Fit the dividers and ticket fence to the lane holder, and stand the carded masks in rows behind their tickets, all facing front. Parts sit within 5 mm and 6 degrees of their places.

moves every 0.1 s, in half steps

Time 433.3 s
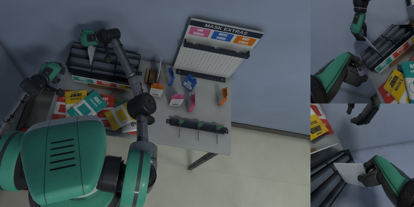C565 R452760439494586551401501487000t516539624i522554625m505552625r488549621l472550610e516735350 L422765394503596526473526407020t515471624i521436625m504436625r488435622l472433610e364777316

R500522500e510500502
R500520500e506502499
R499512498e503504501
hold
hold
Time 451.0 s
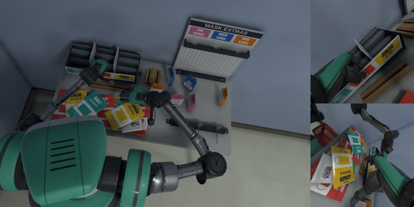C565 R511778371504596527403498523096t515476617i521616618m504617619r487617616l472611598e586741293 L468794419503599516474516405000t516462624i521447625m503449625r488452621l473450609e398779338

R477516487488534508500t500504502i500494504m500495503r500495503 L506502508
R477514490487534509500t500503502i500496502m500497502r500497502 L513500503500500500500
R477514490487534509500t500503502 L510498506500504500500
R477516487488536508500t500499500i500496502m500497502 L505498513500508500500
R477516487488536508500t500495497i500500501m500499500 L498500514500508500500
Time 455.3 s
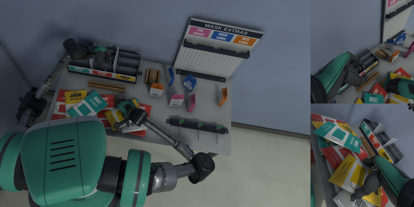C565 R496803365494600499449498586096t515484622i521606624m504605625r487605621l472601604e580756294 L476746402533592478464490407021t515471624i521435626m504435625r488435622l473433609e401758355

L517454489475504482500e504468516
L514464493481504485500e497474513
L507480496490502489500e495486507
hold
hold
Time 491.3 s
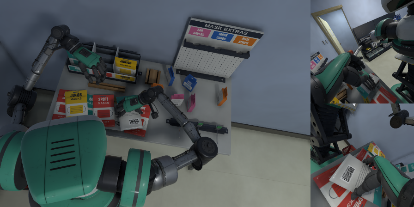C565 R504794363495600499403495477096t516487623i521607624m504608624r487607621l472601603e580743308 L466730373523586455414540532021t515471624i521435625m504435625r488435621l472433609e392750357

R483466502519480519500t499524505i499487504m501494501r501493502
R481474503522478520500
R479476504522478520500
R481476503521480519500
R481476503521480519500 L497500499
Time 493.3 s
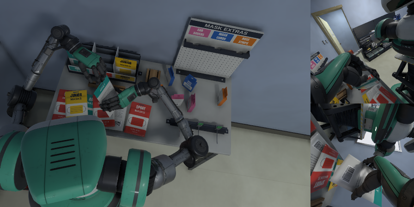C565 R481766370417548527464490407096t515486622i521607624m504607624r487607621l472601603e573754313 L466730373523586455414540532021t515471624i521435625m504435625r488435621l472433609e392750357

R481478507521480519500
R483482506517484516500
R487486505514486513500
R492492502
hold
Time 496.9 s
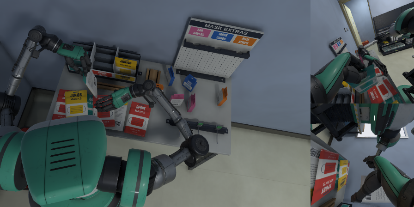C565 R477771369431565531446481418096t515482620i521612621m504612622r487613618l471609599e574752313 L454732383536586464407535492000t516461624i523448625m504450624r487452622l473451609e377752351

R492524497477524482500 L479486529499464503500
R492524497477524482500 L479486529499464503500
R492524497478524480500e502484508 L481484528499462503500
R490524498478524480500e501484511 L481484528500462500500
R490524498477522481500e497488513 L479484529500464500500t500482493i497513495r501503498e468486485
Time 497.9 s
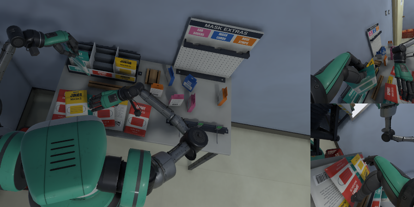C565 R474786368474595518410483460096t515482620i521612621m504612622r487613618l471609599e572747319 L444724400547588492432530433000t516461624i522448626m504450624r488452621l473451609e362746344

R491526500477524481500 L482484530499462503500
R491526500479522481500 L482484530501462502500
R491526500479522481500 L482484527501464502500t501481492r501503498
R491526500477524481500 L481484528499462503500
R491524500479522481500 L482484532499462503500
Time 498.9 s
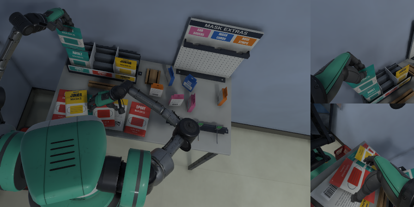C565 R472796367500600494400500490096t515482620i521612621m504612622r487613618l471609599e564747328 L437718429541590512477523406000t516461624i522448626m504450624r488452621l473451609e368736351

L514520592494500501500
L509550565491500500500
L504566538489498501500
L502568521490500503500
L502548513494500501500
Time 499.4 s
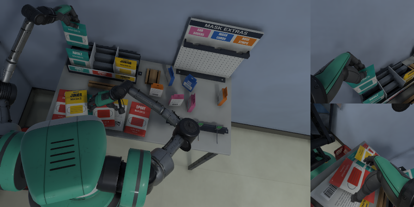C565 R472796367500600494400500490096t515482620i521612621m504612622r487613618l471609599e564747328 L439732442540592503476514404000t516461624i522448626m504450624r488452621l473451609e378736356

L502524504
L500504500
hold
hold
hold
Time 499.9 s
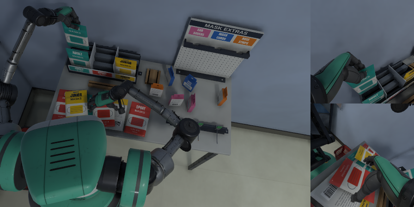C565 R472796367500600494400500490096t515482620i521612621m504612622r487613618l471609599e564747328 L439734443540592503477514404000t516461624i522448626m504450624r488452621l473451609e378737356

R500518500501498502500 L500506500499498498500
R497536499e497510499 L501516502500498496500
R496542497499498503500 L501534502500498496500e486518491
R497534499t500503502i500498502m500498502r500497502l501494504 L502550499
R500524500500500500500t500508504i500492504m500492503r500491503l501490506 L502560499
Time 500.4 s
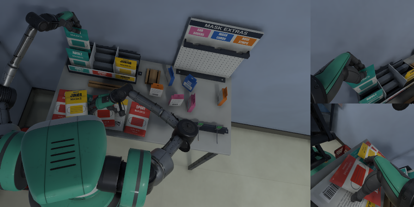C565 R472805367499600494401498489096t515483621i521611622m504611623r487611620l472606601e563750328 L439743443542591503479514403000t516461624i522448626m504450624r488452621l473451609e375741354

R500514500t500512504i500487504m500488503r500487503l501489506 L503560501
R500508500i500489503m500488502r500489501l500491504 L503552501
Rt500502501i500501500r501503499l500492504 L503544501
R504512498i500504499 L501540502
R504514498t500508502i500500499m500496501r500496501l500506498 L501540502
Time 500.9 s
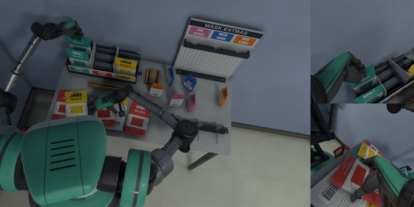C565 R471805367497600495401497489096t515482621i521608623m504605624r488608620l472592608e563750327 L440756443542591504479514403000t516461624i522448626m504450624r488452621l473451609e374748351

R504516498t500517504i500494501m500494501r500494502 L501542502
R504518498t500525506i500492502m500491502r500494502 L501540502
Rt500524506i500494501 L499532503
Rt500516506i500496501m500493502r500497501 L499524503
Rt500509504i500499500m500494501r500498501
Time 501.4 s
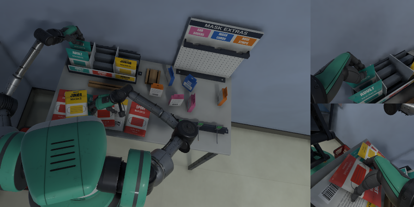C565 R471805367497600495401497489096t515483620i521606624m504606624r487605621l472600605e563750327 L440764443542590504479514403000t516461624i522448626m504450624r488452621l473451609e374752349

L500504500
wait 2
R504514500
R504510500
hold
R504510498
Rr500499500
Lt500482492i498515493m501505497r500501500
hold
Rr500498501
Rt500506503i500501499m500496501 Lt500486495i499511496m500503499
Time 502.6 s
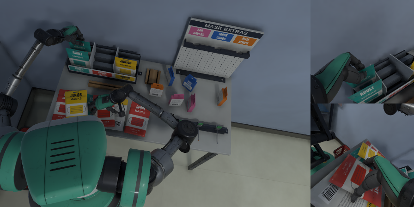C565 R471805367497600495401497489096t515483620i521606624m504606624r487606622l472600605e563750327 L440764443542591504479514403000t516461623i521448625m505450624r488452622l473451609e374752349

R502504499t500502501i500500501m500499500r500499500 Lt500495499i500504499m500501500
R502500499t500499500i500501500m500501500r500501500 L499504503t500501500i500499500m500499500r500499500
R500496500t500499499m500501500r500502500l500502499 Lt500501500m500499500r500498500l500498500
Rt500498499i500502499m500502500r500502500l500503498 L501502502t500502500i500498500m500498500r500497500l500497500
Rt500497499i500503499m500503500r500503499l500503498 L502496499t500502500i500498500m500497500r500497500l500496500
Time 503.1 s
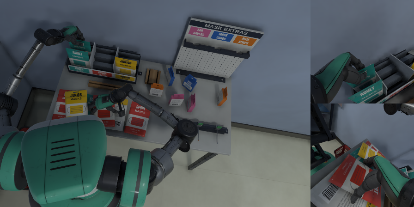C565 R471805367499600494401498489096t515480619i521608623m504608624r487608621l472602603e563750328 L440765443542591503479514403002t516464624i521446626m505448625r488449622l473449609e374752349

R500500500t500511505i500497501m500500501r500497500 L501488497t500505500i500490501m500492500r500493500l500493500
R500504500t500518505i500490502m500493501r500490500l500497502 L500470500t499508500i500488500m500489500r500487500l500485500
R499506498t500519504i500487502m500488501r500488501l500495503 L500448500t499506500i500492499r500489500
R501508497t500504501i501501500m500501500r500498501l500499501 L502430499m499495501r500492500l500491500
R502508499t499513504i500499501m501501500 L507422492498500501500m499498501
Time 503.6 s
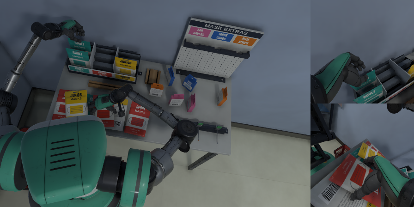C565 R471805367498600494401497489096t516485622i521607623m503607624r487606621l472600604e563750328 L440752443542591504479514403020t515471624i521435625m504436625r488435622l473433609e375748351

R502512499t498521505i500492503m501498501r501496501 L526440467491498500500e504470512
R502514499t498526505i500487503m500495501r501495501 L546462440487496500500m500499500
R502516499 L556478426484494499500
R502518499m500494501 L561484421481494498500
R502520499m500494502r500494502 L563486421479496499500
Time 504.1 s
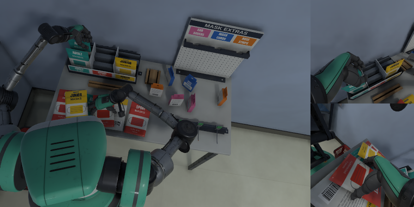C565 R471805367498600495401498489096t516486622i521606623m504607624r488606621l472601604e563750327 L454743425543590493483501401021t515471624i521435625m504435625r488435622l473433609e376744353

Rt499526505i500489503r500495501 L561486421480496501500
L562486423482494500500
L560486424481494498500
L550488436484496499500
L539490453487498500500
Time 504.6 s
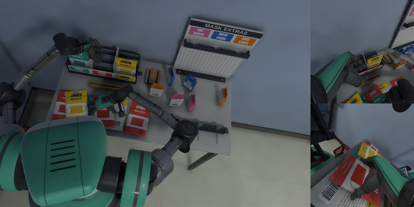C565 R471805367498600495401497489096t516486622i521607623m504607624r487606621l472601604e563750327 L469739405544588482488486402021t515471624i521435625m504435625r488435622l473433609e383743357

L521494476
hold
hold
hold
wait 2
L498502505
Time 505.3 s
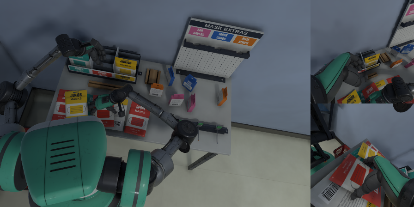C565 R471805367498600495401497489096t516486622i521607623m504607624r487606621l472601604e563750327 L471739403544588480488484402021t515471624i521435625m504435625r488435622l473433609e385743358

hold
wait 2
R502514499
R502510499
R502508499
R502502499 L501500502
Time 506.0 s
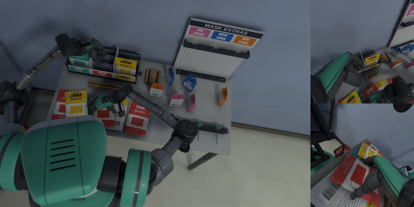C565 R471805367498600495401498489096t516486623i521607623m504607624r487606621l472601604e563750328 L470739403544588480488483402021t515471624i521435625m504435625r488435622l473433609e385743358

R502482499
R500458500502500499500
R498440505512500501500e511470503
R497438508519502502500
R497452513528502501500
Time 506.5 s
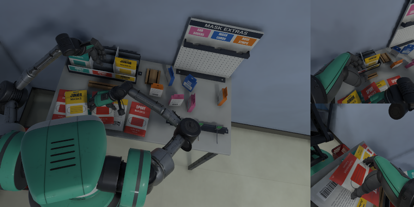C565 R471794369498600502401499490096t516487623i521607623m504608625r487606621l472601604e565745328 L471739403544588480488483402021t515471624i521435625m504435625r488435622l473433609e385743358

R497466515532502501500
R498474517534502500500t499524505i500487504r500494502
R498476517537504501500
R498476517537504501500
R497476515537502501500
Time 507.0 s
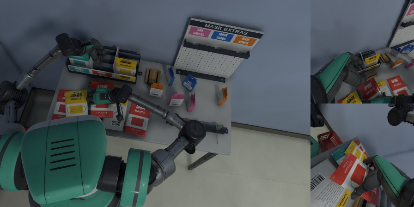C565 R470787375498594534400500493093t516495625i521602625m504605625r487603622l472601604e570742325 L471739403544588480488483402021t515471624i521435625m504435625r488435622l473433609e385743358

R498476517537502501500t500521502i500488503m500492501r500497500l500499501
R496478518537502501500t500511500l500496502
R495478516535502502500t499482496i500505498m500499499l500499501
R498486510521502502500t499483497i500502498m500496500r500495500l500496502
Rt500492497i500497498m500496500r500490500l500493503
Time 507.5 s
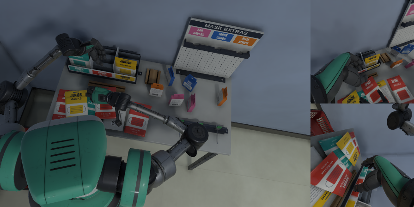C565 R469780380497580560400500495080t515501626i521595626m504598625r487599622l472598606e572743322 L471739403544588480488483402021t515471624i521435625m504435625r488435622l473433609e385743358

R500500500502500499500t500499499i500499499m500495500r500496500l500496502
Rt500503499i500498499m500496499r500496500l500496501
Rt500502500i500498500m500496500r500497500l500498501
Rt500509500i500495500m500499500
Rt500515500i500492500m500497500
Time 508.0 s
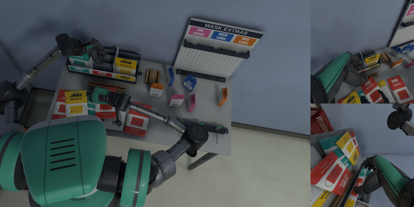C565 R469780380497579561400501495070t515505624i521589625m504591625r487590622l472592608e572743322 L471739403544588480488483402021t515471624i521435625m504435625r488435622l473433609e385743358

R503504501493500499500t500507501i500499501m500501500r500504500l500503499
R503510501484500499500t500486499i500513499m500512499r500513499l500509496
R506518504475498499500t500474497i500524496m500520497r500520497l501512494
R508524503468498499500t500473495i500521495m500518497r500517497l500513492
R508526503465498498500
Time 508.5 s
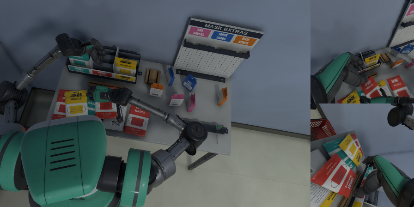C565 R471784380498589546400501494096t515490622i521607622m504608623r487609620l473604603e570742324 L471739403544588480488483402021t515471624i521435625m504435625r488435622l473433609e385743358

R506528504463498499500l499506496
R509528504463498499500l499506496
R508528503463498499500l499504498
R508528503463498499500
R506528504465498498500
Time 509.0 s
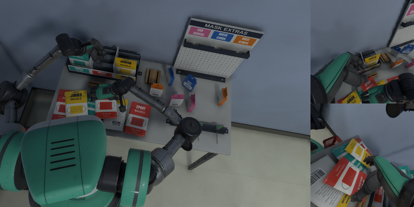C565 R473792379499599513400500491096t515483620i521611621m504612622r487612619l472610599e565744329 L471739403544588480488483402021t515471624i521435625m504435625r488435622l473433609e385743358

R506524504470498498500
R505520502475498499500
R503512501486498498500
R502504499496500500500
hold
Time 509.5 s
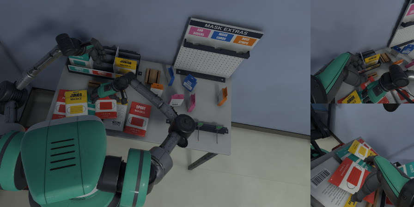C565 R474797379499600495401499490096t515483620i521611621m504612622r487612619l472610599e560747332 L471739403544588480488483402021t515471624i521435625m504435625r488435622l473433609e385743358

hold
R497516499
R495534498499500498500e495506503
R495540498
R497532499t500502502i500497502m500497502r500496502l500497502
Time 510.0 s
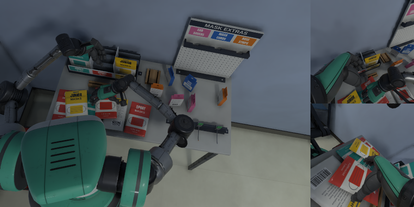C565 R473802379500600494401499490096t515483620i521611621m504612622r487612619l472610599e559748332 L471739403544588480488483402021t515471624i521435625m504435625r488435622l473433609e385743358

R500522500t500508504i500492504m500492503r500490503l500493505
R501514497t500513504i500487504m500488503r500487502l501491506
R501508497t500508502i500490502m500488501r500493501l501491505
R502510499t500502501i500501500m500489501r500503500l501492504
R503512501t500505502m500502501r500498501l500498501
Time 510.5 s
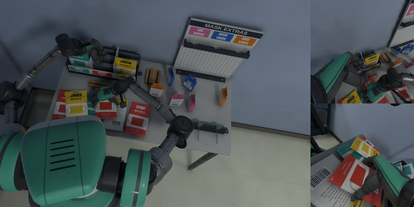C565 R472805379499600495401498490096t515483621i521606624m504605624r487605621l473596606e559750332 L470739403544588480488484402021t515471624i521435625m504435625r488435622l473433609e385743358

R504514500t500514504i500497501m500501501l499505498
R504518498t500523506i500491503m500498502
R502520499t500527506i500489503m500494502r501496501
hold
hold
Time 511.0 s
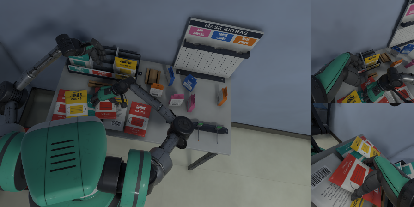C565 R473805379498600495401498490096t516485622i521606624m505607624r487606621l472600605e559750331 L471739403544588480488484402021t515471624i521435625m504435625r488435622l473433609e385743358

R501516497
R501512497i499489503
R502508499
R500502500
R499482498
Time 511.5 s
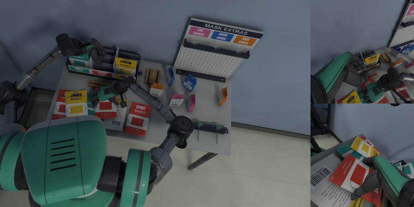C565 R473805379499600495401498490096t516486622i521607624m504607624r488606621l472600605e559750332 L471739403544588480488483402021t515471624i521435625m504435625r488435622l473433609e385743358

R499460498501500497500
R499440503511502499500 L502498499
R499438503521502501500
R497450504530502501500e524472490
R496466505534502500500e524476485
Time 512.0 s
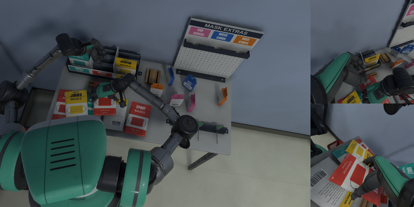C565 R473792380500600509400500491096t516486622i521607624m504607625r487606621l472600605e563744331 L471739403544588480488483402021t515471624i521435625m504435625r488435622l473433609e385743358

R494474505535502502500
R494476505535502502500
R496476506537502501500
R495474507537502501500
R494476505535502502500t498524505i500488504
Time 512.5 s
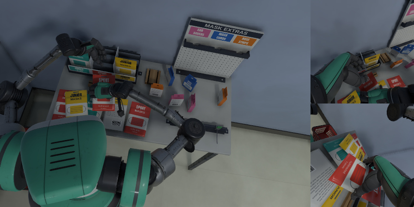C565 R471785383499591541400501494096t516486622i521607624m504607625r487606621l472600605e568741326 L471739403544588480488483402021t515471624i521435625m504435625r488435622l473433609e385742357

R496478505535504502500
R494478505537504501500 L502500499
R494478505537502501500
R494478505537502501500
R495478507536502500500
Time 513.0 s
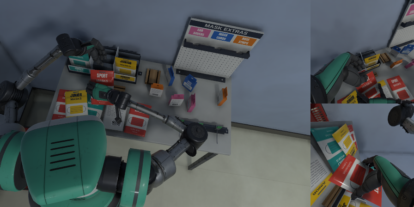C565 R470779386499572569400501497096t515486622i521607624m504607625r488607621l472600605e571744322 L471739403544588480488483402021t515471624i521435625m504435625r488435622l473433609e385742358

R495478507536502500500
R495478507537502501500e503520487
R496478509537502501500
R496480509535502502500
R496482506530502502500
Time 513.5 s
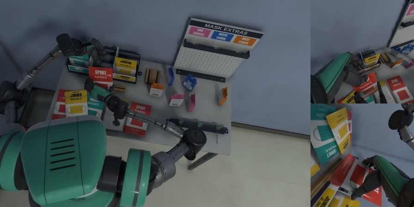C565 R468772389499546589400500499096t515486622i521607624m504607625r488607621l472600605e571750318 L471739403544588480488483402021t515471624i521435625m504435625r488435622l473433609e385743358

R496488502524502499500
R498492501513502500500 L502500499498500501500
R499496503504500500500
hold
hold
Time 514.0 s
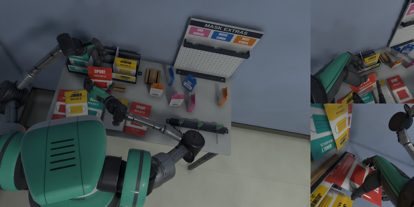C565 R468770390500536593400500500096t515486622i521607624m504607625r488607621l472600605e571753317 L471739403543588479488483402021t515471624i521435625m504435625r488435622l473433609e386742358

hold
hold
L498498496
hold
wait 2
Rm501494500r500494502 L501510488504502500500t500499500m500501500r500502500l500502500
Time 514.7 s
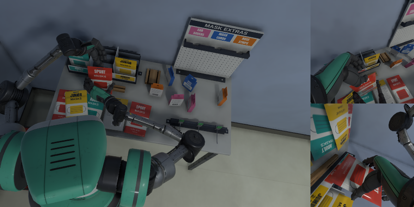C565 R468770390500536593400500500096t515486622i521607624m504607625r488607621l472600605e571753317 L471739403543588479488483402021t515471624i521435625m504435625r488435622l473433609e386742358

L502522481509502500500t500493498i500503499m500502499r500506500l500506500
R499500498 L500530482507500501500t500496500i500504500m500505500r500505500l500504500
L499534485t500498501r500505500l500505500
Rr500495501 L499536489t500500501i500503500m500504500r500505500l500505500
L500532491t500497500i500504500m500505500r500505500l500505500
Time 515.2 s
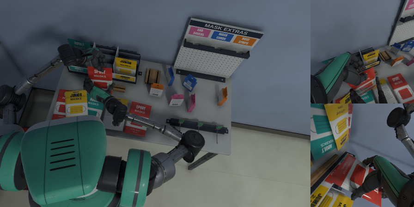C565 R468770390500536593400500500096t515486622i521607624m505607624r487606621l472600605e571753317 L471747399543589483487487402013t515467624i521439625m504440625r488442622l473440609e382748355

L499520494t500496500i500504500m500505500r500505500l500505500
L501508497t500496500i500504500m500505500r500505500l500505500
L500502500t500496500i500504500m500505500r500504500l500504500
Lt500496500i500504500m500505500
Lt500496500i500504500m500503500
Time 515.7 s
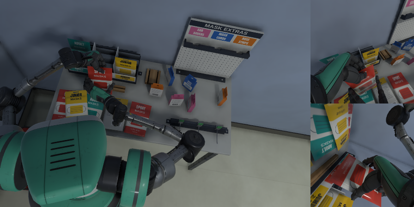C565 R468770390500536593400500500096t515486622i521607624m505607624r487607621l472600605e571753317 L471750398543589483487487402001t515462624i521445625m504448626r488449622l473447609e381749354

Lt500499500i500502500m500501500r500502500l500502500
Rt499518505i500491503m500496501r500496501 Lt501491496i499504498m500502498r500503500l500503500
R500496500t500506502i500497501m500499500r500499500l500501500 L499498498t502483493i499508496m500504497
Rt500499500i500501500m500501500r500501500 L500496500t502479491i499510495m500505497
R500496500t500494498i500505498m500503499r500504499l500502499 L500494500t501481492r501503498
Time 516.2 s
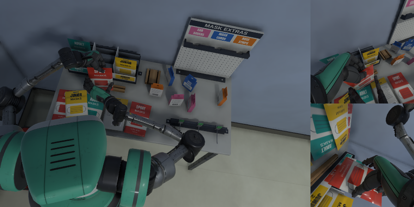C565 R468769390500536593400500500096t515491624i521603625m505606625r487606621l472600605e571753317 L471749398543589483487487402000t516460624i521446625m504449625r487451622l473450609e381749354

R500494496t500489496i500509496m500506498r500507497l500506496 L501492502m501506497r501504498
R496494484494500501500t500493497i500505497m500504498l500508495 L500488518502500499500
R488498472487498500500t500497498l500507495 L500482538504502500500i499511496r500501499
R477506473477498498500 L494468546513504500500
R470514482467496497500 L489454544521506498500
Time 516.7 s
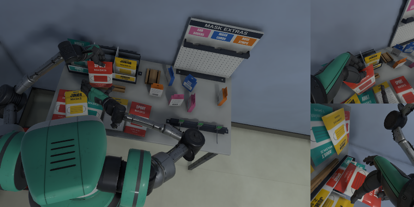C565 R465770385499545589400500499096t515481620i521611621m505611622r487613618l473607600e570752319 L471745405543589486486491401000t516459623i520446625m504449625r488452621l473450609e383747355

R466518486461496498500l499504498 L485448537529508496500
R464518487461496498500t500501500 L486450534532510497500
R467520488461496498500 L493462551526510498500
R467520488461496498500l500500499 L497472573517508498500
R467520488462496500500l500499500 L505486576
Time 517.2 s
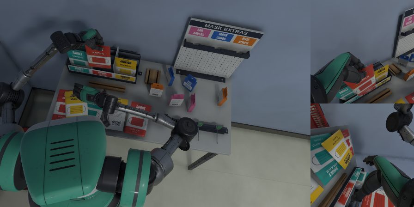C565 R456776381498574568400502495096t515482620i521611621m505611622r487613618l472610598e562747330 L468734419544590503477514404000t516459623i520446625m504449625r488452621l473450609e383743357

R467520488462496500500 L507498562500502500500
R467520488462496497500l500499501 L504502534
R467520488462496497500 L501500511
R467522488462496500500l500500501
R465522489462496500500l500501500
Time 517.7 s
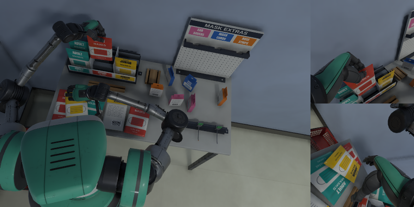C565 R447783376498593538400502490096t515482620i521611621m505611622r487613618l472609599e551747338 L469734428544590502476514404000t516459623i520446625m504449625r488452621l473450609e387741359

R467524488461496498500
R467524488462496497500e452504520
R465524489463496499500e451506518
R468528490463496499500
R478540491472496499500 Lt500482493i500512495m500505498r500500501
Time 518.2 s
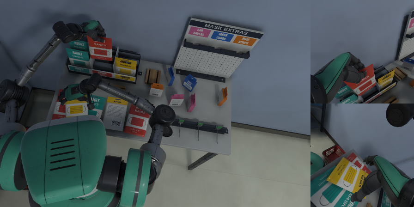C565 R438790372500600502401500486096t515483620i521611621m505611622r487613618l472610599e538749343 L469734428544590502477514404000t516459623i520446625m504449625r488452621l473450609e387741359

R486546494484498499500
R494534496493500499500
Li499511495r500503498
hold
hold
